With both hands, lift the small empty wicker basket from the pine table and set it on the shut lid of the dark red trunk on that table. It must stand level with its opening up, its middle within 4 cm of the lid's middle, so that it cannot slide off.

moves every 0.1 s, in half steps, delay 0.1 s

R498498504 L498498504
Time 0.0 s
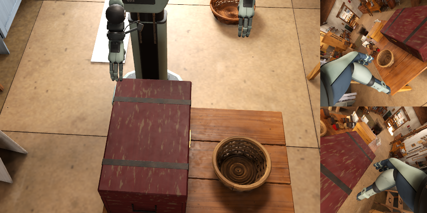C556 R453763472500600500493500400081t513490603i518589604m503590605r489590602e417696553 L565749510500600500508500600081t513510603i518411604m503411605r489410602e515687561

R498504504 L498502504
R498514502e500518496 L498514502e500516498
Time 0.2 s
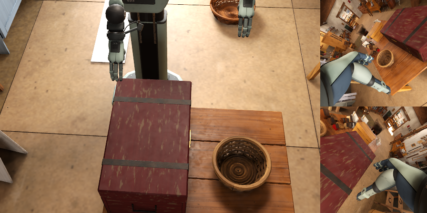C556 R453764472500600500493500400081t513490603i518589604m503590605r489590602e417696553 L565749510500600500508500600081t513510603i518411604m503411605r489410602e515687561

R498528502e502534498 L498528502e500532498
R498542502e500544498 L498542502e500544498
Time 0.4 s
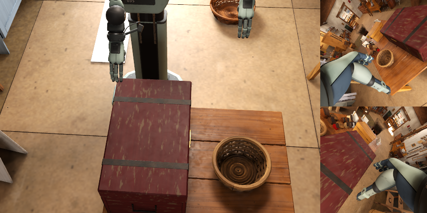C556 R453767472500600501493501400081t513490603i518589604m503590605r489590602e417699553 L565753510500600500508500600081t513510603i518411604m503411605r489410602e515690560

R498552502e500546496 L498550502e500546494
R498550504e500546494 L498550504e500546494
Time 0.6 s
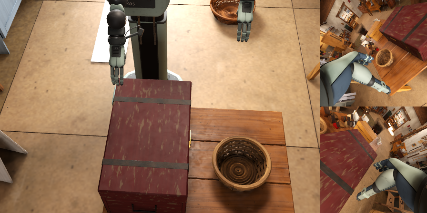C556 R453773472500600501493501400081t513490603i518589604m503590605r489590602e417704553 L565758510500600500508500600081t513510603i518411604m503411605r489410602e515695560

R498542504e500544496 L498542504e500544496
R498538504e500544498 L498538504e500542498
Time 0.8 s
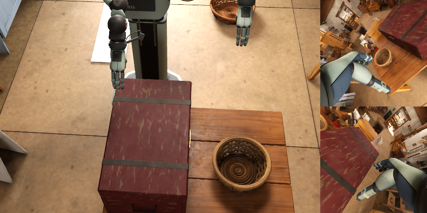C556 R453778472500600501493501400081t513490603i518589604m503590605r489590602e417709553 L565763510500600500508500600081t513510603i518411604m503411605r489410602e515699560

R498540502e502544498 L498540504e500542498
R498538502e502544498 L498538502e500542498
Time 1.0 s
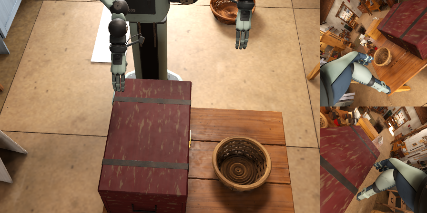C556 R453782472500600501493501400081t513490603i518589604m503590605r489590602e417713553 L565768510500600500508500600081t513510603i518411604m503411605r489410602e515704560

R498538502e500544498 L498538502e500542498
R498538502e500542498 L498538502e500542498
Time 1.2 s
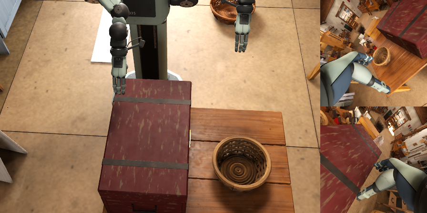C556 R453786472500600501493501400081t513490603i518589604m503590605r489590602e417718553 L565772510500600500508500600081t513510603i518411604m503411605r489410602e515708560

R498538502e500542498 L498538502e500542498
R498532504e502540500 L498532502e500540502
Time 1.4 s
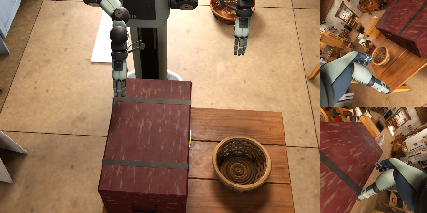C556 R453791472500600501493501400081t513490603i518589604m503590605r489590602e417722553 L565776510500600500508500600081t513510603i518411604m503411605r489410602e515713560

R498520504e502534502 L498520504e500534504
hold
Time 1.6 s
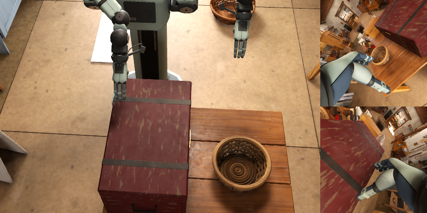C556 R453793472500600500493500400081t513490603i518589604m503590605r489590602e417726553 L565779510500600500508500600081t513510603i518411604m503411605r489410602e515717561

hold
hold
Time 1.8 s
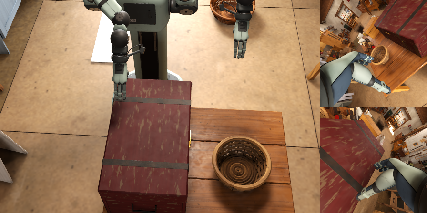C556 R453793472500600500493500400081t513490603i518589604m503590605r489590602e417726554 L565779510500600500508500600081t513510603i518411604m503411605r489410602e515717561

hold
R498502502
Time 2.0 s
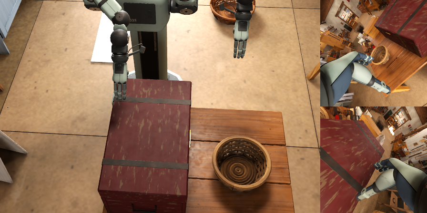C556 R453793472500600500493500400081t513490603i518589604m503590605r489590602e417726553 L565779510500600500508500600081t513510603i518411604m503411605r489410602e515717561

Rt500502501i500498501m500497500r500497500 L498500500t500498501i500502501m500503500r500503500
R502500508496496498500t500506501i500494501m500494500r500494500 L500500498498502500500t500494501i500506501m500506500r500506500
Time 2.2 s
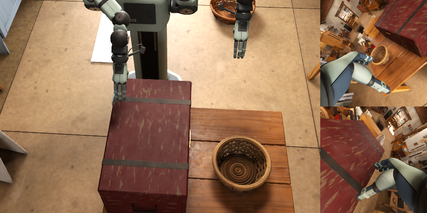C556 R453793472500600501493501400081t513490603i518589604m503589605r489589602e417726553 L565779510500600500508500600081t513510603i518411604m503411605r489411602e515717561

R503500516494492496500t500509501i500491501m500491500r500491500 L504502494t500491501i500509501m500509500r500509500
R507498526490486491500t500510500i500490500m500490500r500490500 L511506487496504502500t500490500i500510500m500510500r500510500
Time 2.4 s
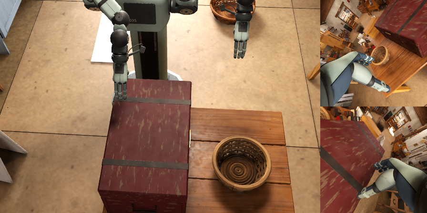C556 R453794473501600498496499400075t513495604i518583606m503584605r490584602e415725554 L566779509500600499509501600075t513505604i518417606m503416605r490416602e516717560

R512500535487480489500t500511500i500490500m500489500r500489500 L515510479492508504500t500489500i500510500m500511500r500511500
R518500541483476489500t500503500i500499500m500499500r500494500 L516512473490510503500t500497500i500501500m500501500r500506500
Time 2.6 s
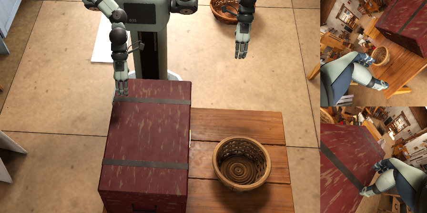C556 R455793476506600494503494400062t513502604i518576605m503577605r490577602e410724556 L568780507499600497511504599062t513498604i518424605m503423605r490423602e520717559

R521502545481474487500t500512500i500494500m500496500r500494500 L518514471492510502500t500488500i500506500m500504500r500506500
R523502547479474485500t500503500i500498500r500499500 L518514471492510502500t500497500i500502500r500501500
